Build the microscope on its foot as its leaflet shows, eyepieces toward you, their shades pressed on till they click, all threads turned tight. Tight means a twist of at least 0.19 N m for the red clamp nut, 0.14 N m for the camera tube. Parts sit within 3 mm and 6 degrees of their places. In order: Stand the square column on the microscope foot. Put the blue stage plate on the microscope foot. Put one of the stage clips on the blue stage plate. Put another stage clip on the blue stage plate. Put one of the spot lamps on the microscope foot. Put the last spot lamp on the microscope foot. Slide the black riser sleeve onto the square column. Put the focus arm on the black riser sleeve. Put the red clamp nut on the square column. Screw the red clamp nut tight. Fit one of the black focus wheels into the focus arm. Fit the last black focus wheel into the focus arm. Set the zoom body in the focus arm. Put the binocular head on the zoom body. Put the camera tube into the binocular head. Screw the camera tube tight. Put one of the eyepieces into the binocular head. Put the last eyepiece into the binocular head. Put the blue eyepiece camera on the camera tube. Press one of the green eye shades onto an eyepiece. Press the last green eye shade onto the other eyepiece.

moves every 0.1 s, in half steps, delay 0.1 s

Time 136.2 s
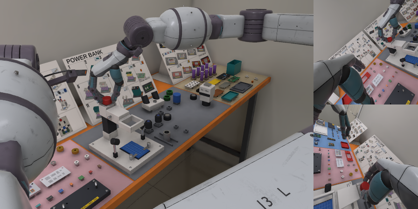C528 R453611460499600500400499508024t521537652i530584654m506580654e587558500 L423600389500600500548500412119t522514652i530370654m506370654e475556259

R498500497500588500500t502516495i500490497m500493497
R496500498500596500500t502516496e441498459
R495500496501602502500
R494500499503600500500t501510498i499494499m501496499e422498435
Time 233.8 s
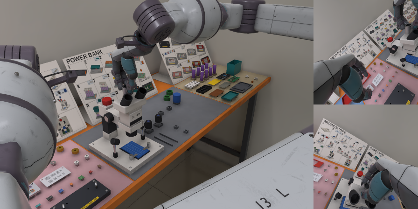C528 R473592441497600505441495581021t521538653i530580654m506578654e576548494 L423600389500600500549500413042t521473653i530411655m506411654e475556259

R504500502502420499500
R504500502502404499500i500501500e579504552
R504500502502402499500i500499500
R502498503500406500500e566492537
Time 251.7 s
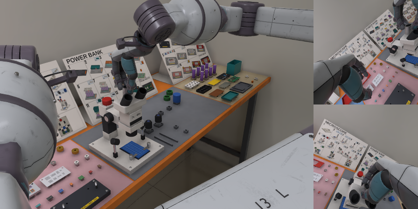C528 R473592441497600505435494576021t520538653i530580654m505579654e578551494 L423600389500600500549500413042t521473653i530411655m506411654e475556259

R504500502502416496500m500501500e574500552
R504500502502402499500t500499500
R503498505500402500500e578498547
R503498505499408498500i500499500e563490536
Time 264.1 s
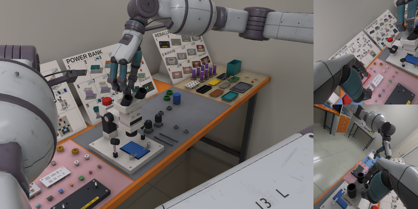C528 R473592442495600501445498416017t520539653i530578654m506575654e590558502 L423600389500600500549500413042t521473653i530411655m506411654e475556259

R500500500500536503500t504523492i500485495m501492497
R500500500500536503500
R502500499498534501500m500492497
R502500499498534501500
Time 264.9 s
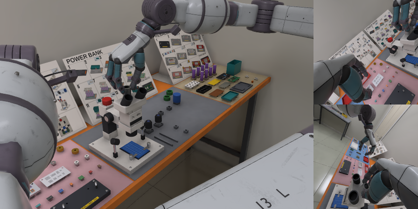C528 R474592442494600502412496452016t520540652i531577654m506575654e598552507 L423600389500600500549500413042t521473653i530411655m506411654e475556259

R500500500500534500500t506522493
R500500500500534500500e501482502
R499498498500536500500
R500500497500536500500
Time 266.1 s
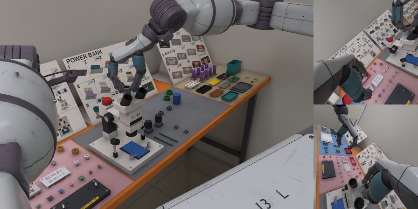C528 R473592441495600503400495500016t519540652i531577654m505575654e597548506 L423600389500600500549500413042t521473653i530411655m506411654e475557259

hold
Rt510521493i499487495
Rt505510497i499494498m500496498
Rt500500499i500500501m500500501
Rt500499500i500501500m500501500
hold
Rt501500500i500501499m500501499
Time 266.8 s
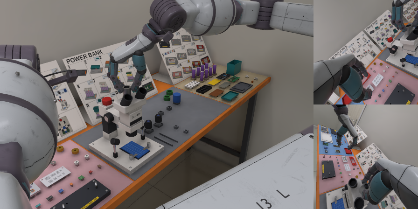C528 R473592441495600503400495501020t518538652i531579654m505577654e597548506 L423600389500600500549500413042t521473653i530411655m506411654e475557259

Rt501499500i500501500m500502500
Rt501495500i500505500m500506500
Rt502494500i499506500m501508500
Rt502496501m501505500
Rt502497501i499501500
R502488499t502497501
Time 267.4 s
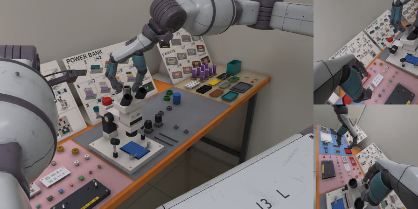C528 R473592441495600503400495501030t520534652i530585654m506584654e597548506 L423600389500600500549500413042t521473653i530411655m506411654e475557259

R502472499t502496501m500499500
R506446505500502500500
R509426516499506498500t500498500i500501500m500501500e507454503
R518432546498518497500t500498500i500503500m500503500e525456511
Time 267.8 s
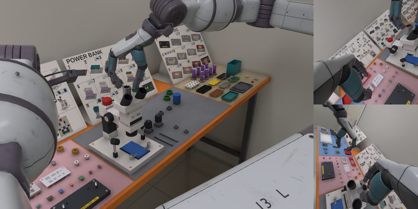C528 R474585442495600503400495502033t522531653i530584654m506584654e597543507 L423600389500600500549500413042t521473653i530411655m506411654e475557259

R533458584497534495500e547470521
R546490612497544495500m500502500e564488528
R547504621497546495500e566496527
R540534604497542495500e551512520
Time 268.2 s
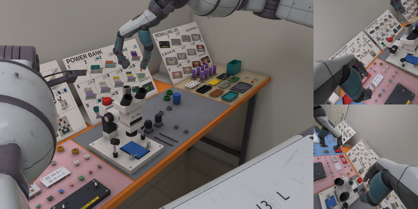C528 R482578459498600501403498526037t522529653i530587654m506587654e609539511 L423600389500600500549500413042t521473653i530411655m506411654e475557259

R530570579497532495500e540530515
R518606546498520497500e527548510
R505620521e512556503
R502630503502502499500e504564499
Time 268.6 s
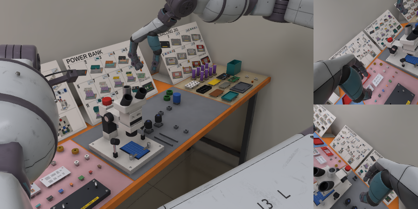C528 R488593474500600499411501545037t522529653i530587654m506587654e615548513 L423600389500600500549500413042t521473653i530411655m506411654e475557259

R500630500e503564498
R500626497e502562496
R502620499e501560494
R500604500e503554493
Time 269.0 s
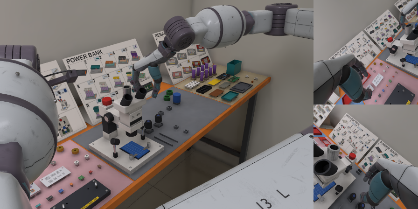C528 R488616474501600499411501545037t522529653i530587654m506587654e616558513 L423600389500600500549500413042t521473653i530411655m506411654e475557259

R500588500e503546493
R499564498e501532494
R502546499
R500526500
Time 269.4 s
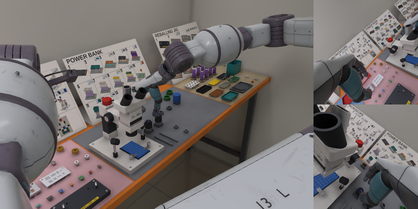C528 R488635474501600499411501545037t522529653i530587654m506587654e616567512 L423600389500600500549500413042t521473653i530411655m506411654e475557259

hold
hold
R500500500
R500510500
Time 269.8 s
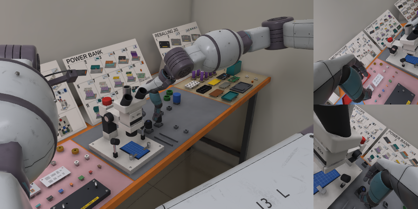C528 R488638474501600500411501545037t522529653i530587654m506587654e616569511 L423600389500600500549500413042t521473653i530411655m506411654e475557259

R500522500
R500534500
R500536500
R502530499
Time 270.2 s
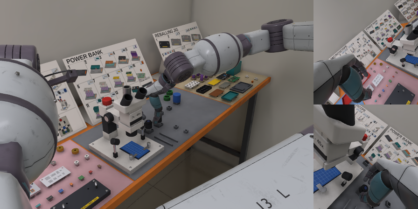C528 R488643474501600499411501545037t522529653i530587654m506587654e616571511 L423600389500600500549500413042t521473653i530411655m506411654e475557259

R502522499
hold
hold
hold
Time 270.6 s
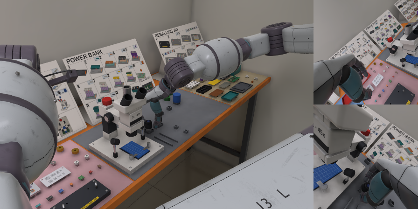C528 R488647473501600499411501545037t522529653i530587654m506587654e616574510 L423600389500600500549500413042t521473653i530411655m506411654e475557259

Rt500504500i500498500m500497500
Rt500508500i500495500m500493500
Rt500510500i500491500m500490500
Rt499510500i500489500m500489500
Rt499504500i500491500m500499500
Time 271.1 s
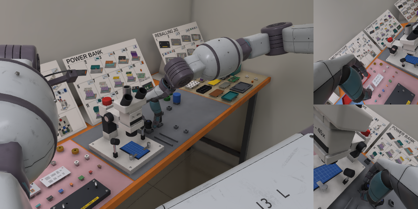C528 R488647473501600500411501545025t522536653i530582654m506581655e616574510 L423600389500600500549500413042t521473653i530411655m506411654e475557259

Rt500506498i500499499m500498498
R500502500t501514495i500497498m500496497
Rt502516494i500495497m500494497
Rt501515495i499493497
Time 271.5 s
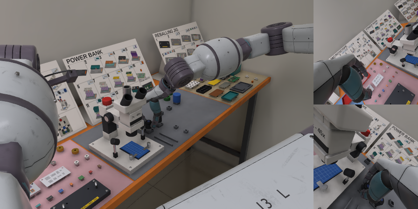C528 R488647473501600500411501545020t522539653i530579654m506580654e616574510 L423600389500600500549500413042t521473653i530411655m506411654e475557259

Rt501515495i499490497m501492497
Rt500514496
hold
hold
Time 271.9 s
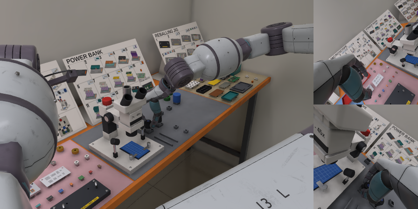C528 R488647473501600500411501545019t523540652i530579654m506580654e616574510 L423600389500600500549500413042t521473653i530411655m506411654e475557259

R500486500e497486502
R500468500e499476506
R500442500t500516495m500492497e500468507
R502426499t500515496i500491498e501462509
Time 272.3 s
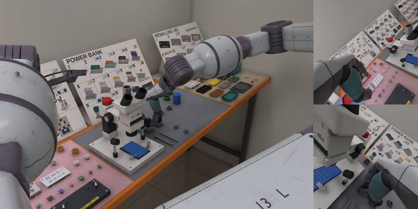C528 R488642474501600500411501545019t523540652i530578654m506580654e616570511 L423600389500600500549500413042t521473653i530411655m506411654e475557259

R500402500t500516495e499450508
R500388500i500490497e499444508
R497378500e499438508
R500378500t500519494i499489496m501491497e493440505
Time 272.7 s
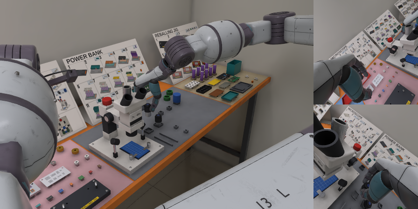C528 R488622474500600500411500545018t522540652i530578654m505579654e616559513 L423600389500600500549500413042t521473653i530411655m506411654e475557259

R500376500t501521493i499488496m501490497e495438503
R499378498t501523493i499487496e494438502
R498378494m501490496e489438498
R498384484504498502500t500520493i500489496e488444497
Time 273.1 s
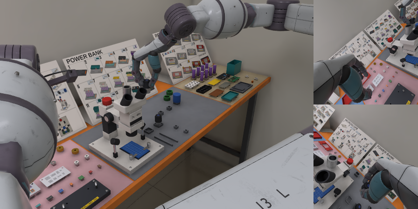C528 R488597474500600500411500545018t522540653i530578654m505579655e615547513 L423600389500600500549500413042t521473653i530411655m506411654e475557259

R497404451511494509500t500521493i500488496e480450492
R494436413519490516500t500518494i500489496m501491496e466466487
R491468388525488521500t500516495i499491497m501492497e453480482
R490490377529486523500t500519494i499490497m501491497e442488478
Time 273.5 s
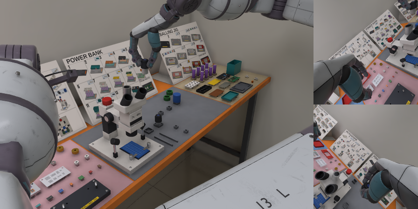C528 R486579462492599509409489540018t522540653i530577654m505579654e609539511 L423600389500600500549500413042t521473653i530411655m506411654e475557259

R492502375529484523500t500521493i499488496m501490496e433496472
R492504375527484525500t501523492i499487496m501489496e427498466
R492506383526486523500e419502459
R493506394525488521500e424498459
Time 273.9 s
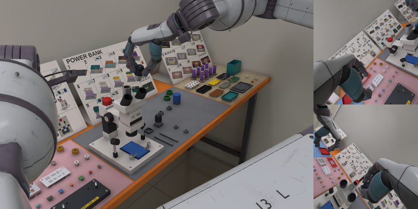C528 R483579437473593527409466526018t522540653i530578654m506579655e594538504 L423600389500600500549500413042t521473653i530411655m506411654e475557259

R495520420519490516500i500487496e440506464
R494528450513494511500
R493536480505496504500
R493528500501498502500t500516495i499491497m501491496
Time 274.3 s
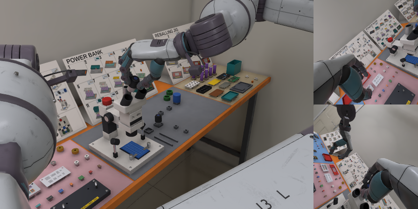C528 R481581423463586536412455516018t522540653i530577654m506579655e585540499 L423600389500600500549500413042t521473653i530411655m506411654e475556259

R495514506t500517494
Rt500520493i499489496m500490496
Rt500523492i499488496m500489496
R500500500t500520494i500489497m501490497
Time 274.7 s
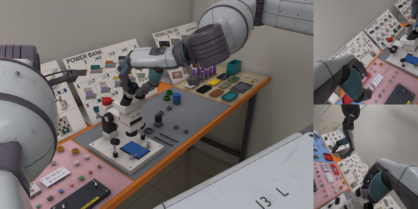C528 R480585424462585536412454515018t522539653i530577654m506579654e584542499 L423600389500600500549500413042t521473653i530411655m506411654e475556259

Rt500515496i500493498m501492497
hold
hold
R498502501
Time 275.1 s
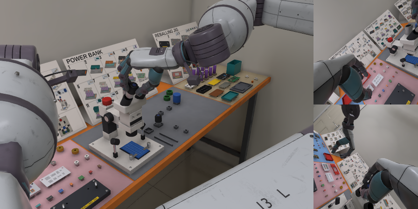C528 R480585424462585536412455515019t522539653i530577654m506579655e584542499 L423600389500600500549500413042t521473653i530411655m506411654e475556259

hold
R500500500
hold
hold
R500502500501500502500
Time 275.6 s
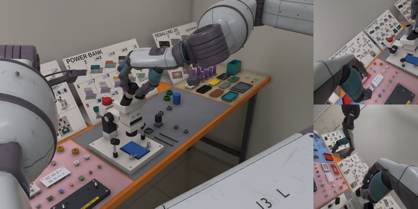C528 R480585424462585536412455515019t522539653i530577654m506579655e585543499 L423600389500600500549500413042t521473653i530411655m506411654e475556259

R498506501504500502500
R496508501
R496506501
R497506502
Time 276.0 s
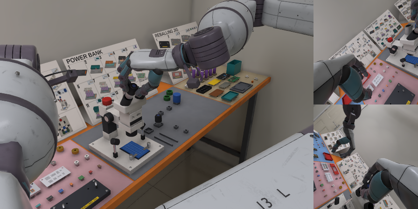C528 R480586424461584538413453514019t522539653i530577654m506579655e584543499 L423600389500600500549500413042t521473653i530411655m506411654e475556259

hold
R500504503
R498502501
R497506502
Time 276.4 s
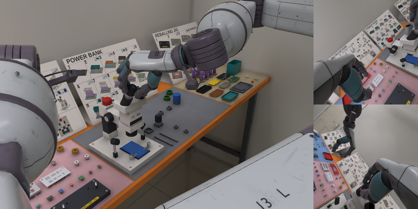C528 R479587424461584538413454514019t522539653i530577654m506579655e584544499 L423600389500600500549500413042t521473653i530411655m506411654e475556259

R497508502
R497510502e499498498
R495508503
R495508503
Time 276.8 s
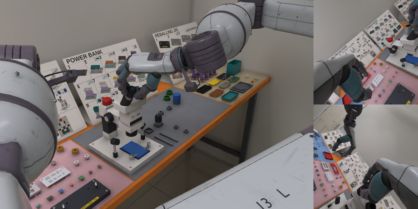C528 R478589425461584538413454514019t522539653i530577654m506579655e584544499 L423600389500600500549500413042t521473653i530411655m506411654e475556259

R496510505
R496508505
R496508505
R497508502
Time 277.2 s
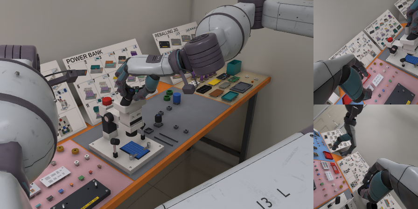C528 R478591426461584537413454514019t522539653i530577654m506579655e584545499 L423600389500600500549500413042t521473653i530411655m506411654e475556259

R497508502
hold
R498504501t500517495i499492497m501491496
Rt501519494i499490497m501490496
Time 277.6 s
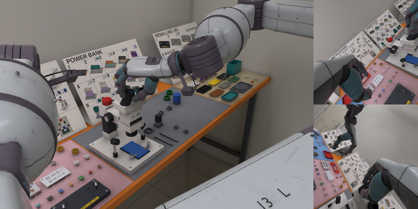C528 R477592426461584538413453514019t522539653i530577654m506579655e584546499 L423600389500600500549500413042t521473653i530411655m506411654e475556259

Rt501522493i499489497m501489496
Rt501523492i499488496m501489495
R500500500
hold
R498500501
hold
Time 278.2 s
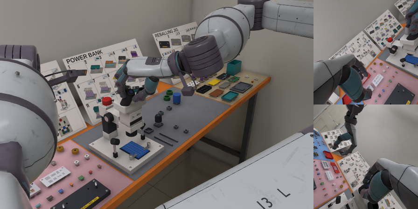C528 R477592426461584537413454514018t522539653i529577654m506579654e584546499 L423600389500600500549500413042t521473653i530411655m506411654e475556259

R500500500
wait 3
Rt501516495i500492497m501492497
Rt500505499i500498499m500498499
Rt500499500i500501500m500501500
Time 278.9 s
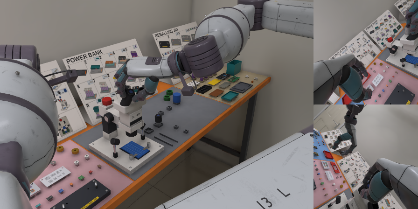C528 R477592426461584537413454514019t522539653i530577654m506579654e584546499 L423600389500600500549500413042t521473653i530411655m506411654e475556259

hold
Rt500499500
Ri500501500m500501500
Rt500497500i500503500m500503500
Rt500493500i500508501m500506500
Rt500492500i500508501
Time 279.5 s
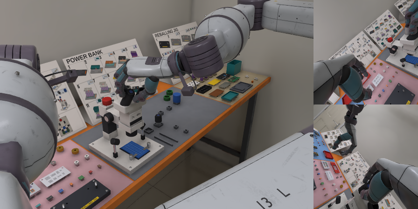C528 R477592426461584538413454514028t522534653i530582654m506584655e584546499 L423600389500600500549500413042t521473653i530411655m506411654e475556259

Rt500495500i500504500m500503500
hold
Ri500499500
R502498499
R508486494
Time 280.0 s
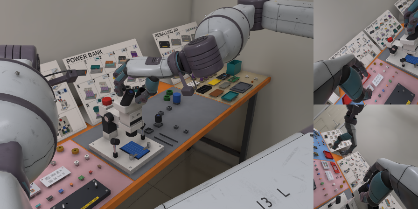C528 R477592426461584537413454514036t522529653i530586654m506587655e584546499 L423600389500600500549500413042t521473653i530411655m506411654e475556259

R513468488
R517446486e498466497
R518434497497502500500t500499500i500501500e506460501
R519442540490512493500e532468521
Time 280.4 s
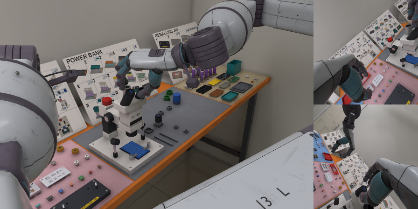C528 R480582424461584537413453515037t522529653i530586655m506587655e585541499 L423600389500600500549500413042t521473653i530411655m506411654e475556259

R524464589480520485500e564484538
R525482617476524483500e583492547
R525492625473526483500e582500542
R526502622473526483500e580510539
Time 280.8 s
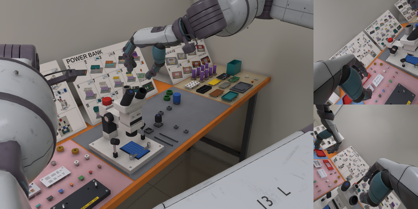C528 R486578444476593528412467535038t521529653i530587655m506587655e599539507 L423600389500600500549500413042t521473653i530411655m506411654e475556259

R525496620473526483500e574502531
R525496620474526481500
R526500622476526483500
R526514619476526483500e558510520
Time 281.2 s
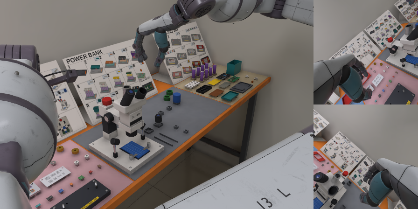C528 R492577465490598514417484553038t521529653i530587655m506587655e611539512 L423600389500600500549500413042t521473653i530411655m506411654e475556259

R525532610477524485500e550514516
R516564577485516489500e534530510
R509598543491508494500e525548507
R503618515e511556502
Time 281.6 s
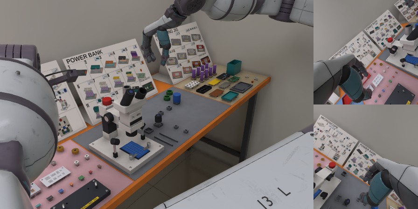C528 R497590485500600499425501566038t521529653i530587655m506587655e622546515 L423600389500600500549500413042t521473653i530411655m506411654e475556259

R501622504500502500500e507558500
R499622498e506558498
R500620500e501558494
R502612499e504554495
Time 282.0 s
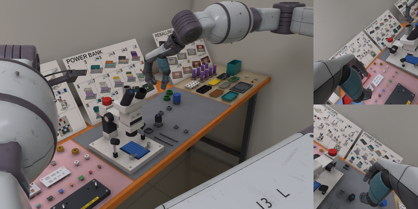C528 R497615485501600499425501566038t521529653i530587655m506587655e623558515 L423600389500600500549500413042t521473653i530411655m506411654e475556259

R502604499e503550493
R499586498e500542493
R500570500e501534494
R500548500
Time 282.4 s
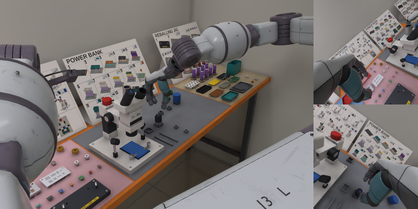C528 R497634485501600499425501566038t521529653i530587655m506587655e623567513 L423600389500600500549500413042t521473653i530411655m506411654e475556259

R500532500
R502516499
hold
hold
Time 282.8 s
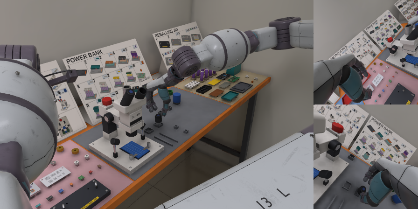C528 R498638485501600499425501566038t521529653i530587655m506587655e624569513 L423600389500600500549500413042t521473653i530411655m506411654e475556259

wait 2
R498502501
R498510501
R500522500
R500532500
